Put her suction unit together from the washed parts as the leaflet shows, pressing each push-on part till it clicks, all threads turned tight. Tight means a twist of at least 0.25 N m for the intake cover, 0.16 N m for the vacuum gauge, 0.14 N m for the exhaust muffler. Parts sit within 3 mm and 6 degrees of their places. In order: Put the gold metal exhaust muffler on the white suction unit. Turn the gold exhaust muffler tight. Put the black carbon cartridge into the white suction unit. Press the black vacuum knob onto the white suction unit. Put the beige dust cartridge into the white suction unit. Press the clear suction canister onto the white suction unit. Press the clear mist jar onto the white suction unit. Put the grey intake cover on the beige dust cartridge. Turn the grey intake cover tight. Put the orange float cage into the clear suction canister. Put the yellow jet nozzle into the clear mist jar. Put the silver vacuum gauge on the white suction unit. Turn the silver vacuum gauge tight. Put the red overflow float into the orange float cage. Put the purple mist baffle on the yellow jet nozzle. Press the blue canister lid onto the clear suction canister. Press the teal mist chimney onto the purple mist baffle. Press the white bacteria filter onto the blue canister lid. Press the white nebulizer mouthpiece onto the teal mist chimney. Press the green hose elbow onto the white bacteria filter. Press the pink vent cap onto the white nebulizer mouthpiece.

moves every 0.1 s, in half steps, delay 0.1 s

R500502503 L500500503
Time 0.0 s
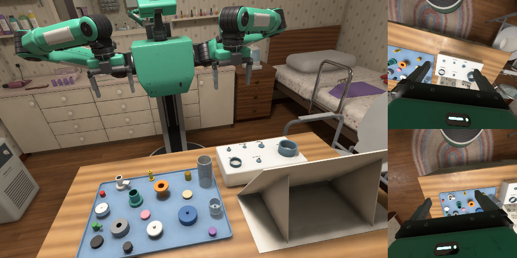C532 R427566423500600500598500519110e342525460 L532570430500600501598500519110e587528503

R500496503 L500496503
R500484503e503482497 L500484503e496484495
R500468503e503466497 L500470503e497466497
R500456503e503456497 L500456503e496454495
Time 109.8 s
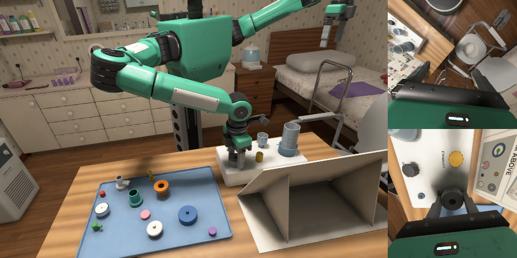C532 R531623386501600500511499401052e442537388 L629545456500600501579500562110e645504547

R497500500501616502500
R497500500501616502500
R498500501501616502500e507496499
R498500501500618500500
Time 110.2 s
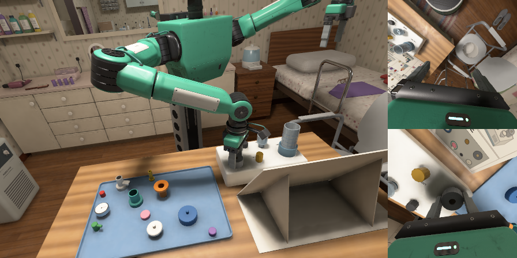C532 R531623386500600500432500427052e443536388 L629545456500600501579500562110e645504547

R498500501500618500500
R498500501500616500500e500496500
R498500501500616500500
R498500501500616500500e507494499
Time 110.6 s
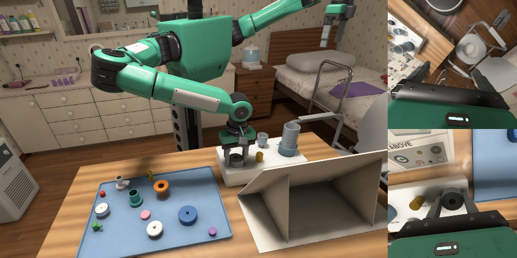C532 R531623386500600500400500505052e443536388 L629545456500600501579500562110e644504547

R498500501500616500500
R498500501500612500500
R498500501500586500500
R498500501500556500510e503492500
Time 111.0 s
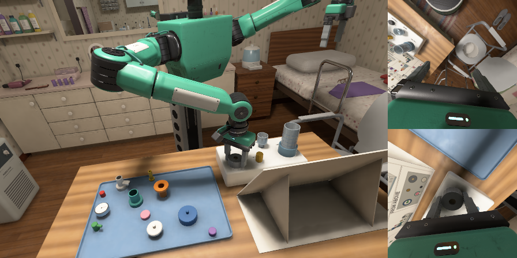C532 R531623386500600500436500577052e443536388 L629545456500600501579500562110e645504547

R498500501500528500509
hold
hold
R498500501500492500500
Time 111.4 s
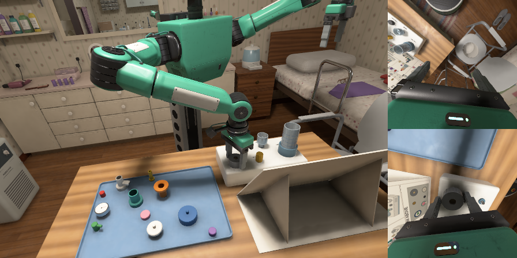C532 R530623386500600500451500587061e443535388 L629545456500600501579500562110e644504547

R498500501500454500500
R498502501500412500500
R500502503500390500500
R500500503500386500500e504500499
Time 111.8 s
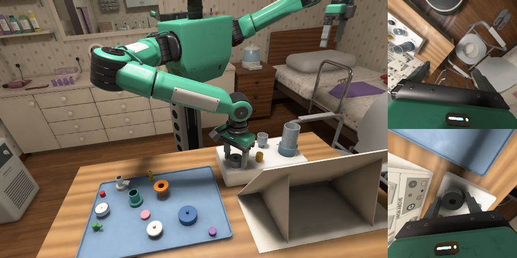C532 R530623386500600500419500558061e443536388 L629545456500600501579500562110e644504547

R500500503499386498500
R498500501499388498500e503494500
R498502501500388500500
R501500502500386500500
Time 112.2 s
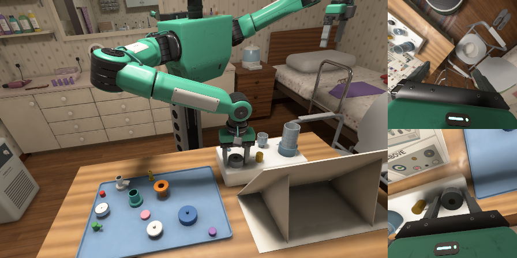C532 R530623386500600500402500478061e443536388 L629545456500600501579500562110e645504547

R500502503500386500500
R498500501500388500500e504500499
R498500501500388500500
R500500503502386499500e500496500
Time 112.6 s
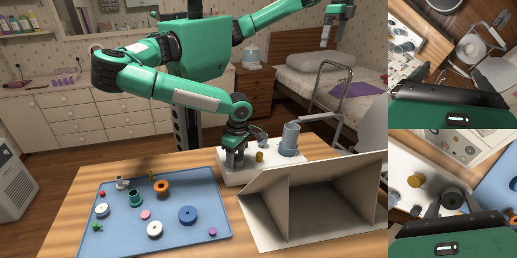C532 R530623386500600500451500413061e443536388 L629544456500600501579500562110e645503547

R498502501502386499500
R498500501500386500500
R498500501499386498500e503496500
R500502503500386500500
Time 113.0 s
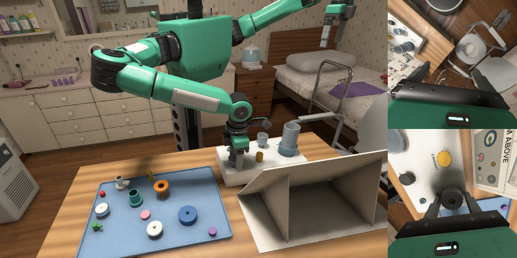C532 R530623386500600500533500406061e443536388 L629545456500600501579500562110e644504547

R500500503500388500500
R500500503500386500500
R498502501500386500500e504500499
R498502501500394500484
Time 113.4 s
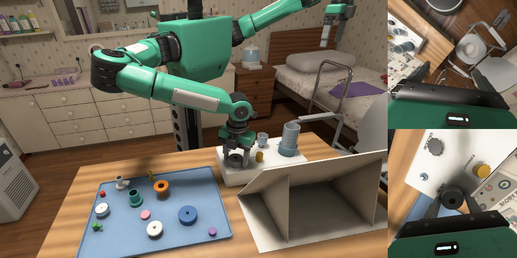C532 R531623386500600500592500462061e443537388 L629545456500600501579500562110e644504547

R498502501500434500500
R498502501500476500500
hold
R498502501500508500500
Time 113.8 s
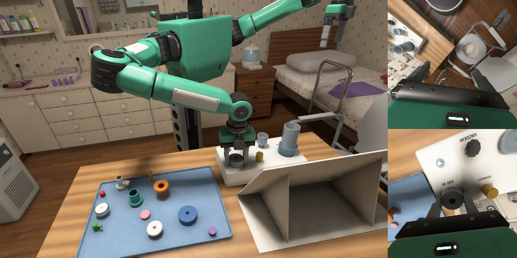C532 R531623386500600500600500501051e443537388 L629545456500600501579500562110e645504547

R498502501500544500500e507496499
R498502501500584500500
R498502501500602500500
R498502501500606500500e507496499
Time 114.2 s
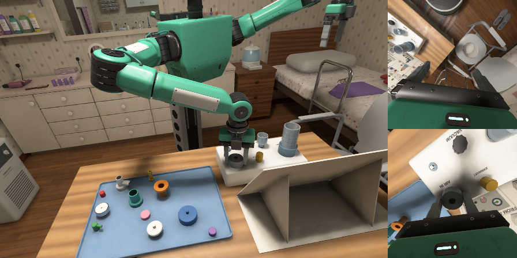C532 R531623386500600500592500461051e443537388 L629545456500600501579500562110e645504547

R498502501500606500500
R498502501500606500500
R498502501500606500500e503496500
R498502501500608500500
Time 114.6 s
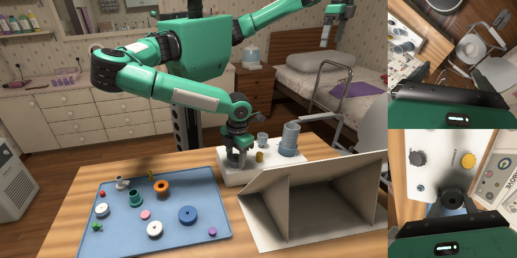C532 R530623386500600500537500407051e443536388 L629545456500600501579500562110e645504547

R498502501500608500500
R500502500500606500500
R500502500500606500500e504496499
R500502500500606500500
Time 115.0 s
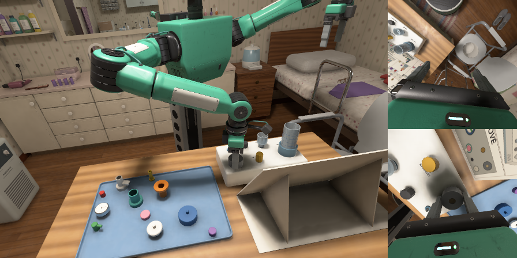C532 R530623387500600500461500408051e443536388 L629545456500600501579500562110e644504547

R500502500501606502500
R500502500500606500500e507498499
R499502498500606500500
R499502498500606500500
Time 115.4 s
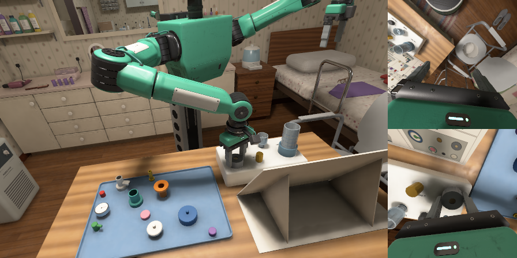C532 R531623387500600500407500463051e443536388 L629545456500600501579500562110e645504547

R499502498500596500500e500496500
R499502498500584500500
R499502498500570500500
R497502500500556500500
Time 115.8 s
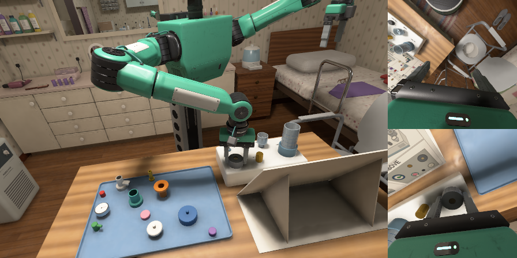C532 R531623387500600500404500529051e443536388 L629545456500600501579500562110e645504547

R498502501500534500500
R498502501498514501500
hold
hold
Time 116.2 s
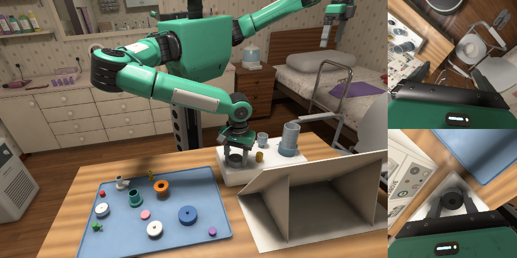C532 R531623386500600500412500547051e443536388 L629545456500600501579500562110e645504547

R498502501500502500513
hold
hold
hold
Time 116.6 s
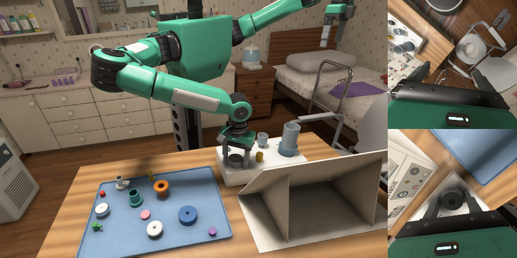C532 R530623386500600500412500548064e443536388 L629545456500600501579500562110e645504547

R500498503
R500492503
R498482501
R489466499
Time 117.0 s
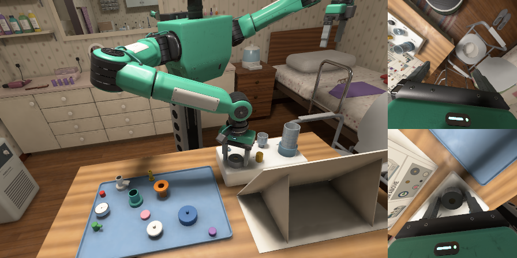C532 R530621386500600500412500548064e442536388 L629545456500600501579500562110e645504547

R471454495500498500500e468474508
R433458487500496500500
R397470478500496500500
R374490471500494500500
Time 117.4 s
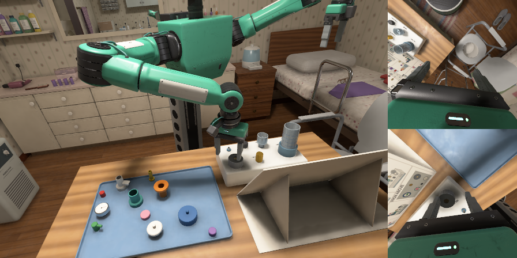C532 R518613383500600500411500546064e428533392 L629545456500600501579500562110e645504547

R365504470500492500500
R364514471500492500500e391518552
R365522473500492503500
R371528473500492503500
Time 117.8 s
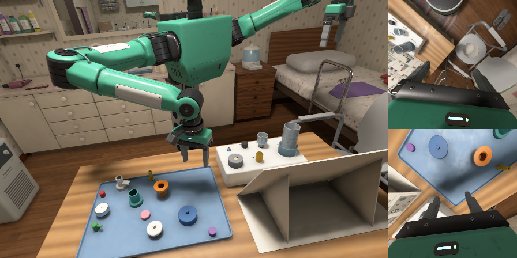C532 R489615376501600500409500541064e402537403 L628545456500600501579500562110e645504547

R376534474500494500500
R397538478500496500500
R423538485498496501500
R458532493
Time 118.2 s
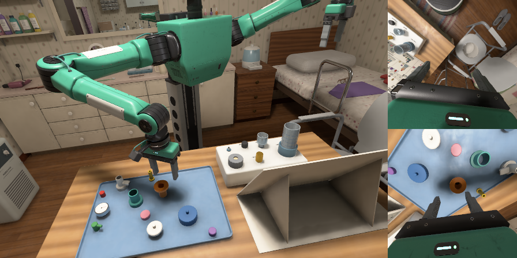C532 R467623371501600500407501537064e388543414 L628544456500600501579499562110e645504547

R485524497
R498512501
hold
hold
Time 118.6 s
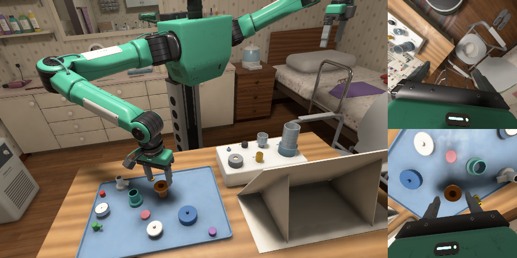C532 R465626370500600500407500537064e387543415 L629545456500600501579499562110e645504547

R500500503
hold
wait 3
R503500503
hold
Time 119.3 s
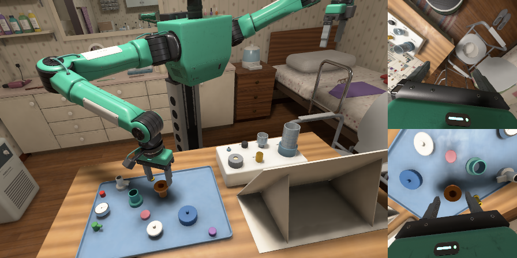C532 R465626371500600500407500537064e387543415 L628545456500600501579499562110e645504547

R503500503
hold
hold
R500506503
R500514503
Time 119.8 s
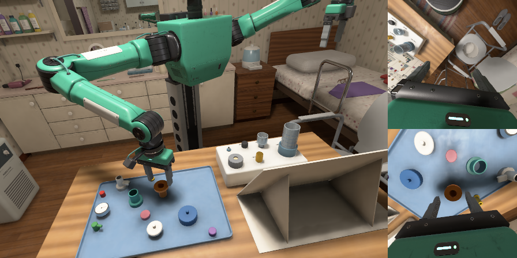C532 R465626371500600500407500537064e387543415 L628545456500600501579499562110e645504547

R500522503
R498528504
R498526504
R500518503
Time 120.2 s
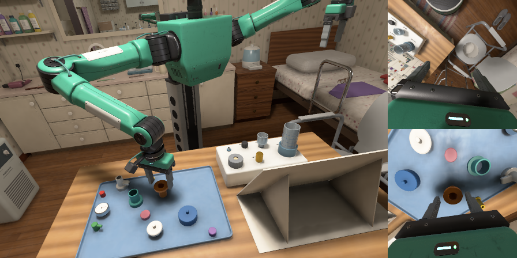C532 R465632371500600500407500537064e388544414 L628545456500600501579499562110e645504547

hold
hold
R500500503500500500483
hold
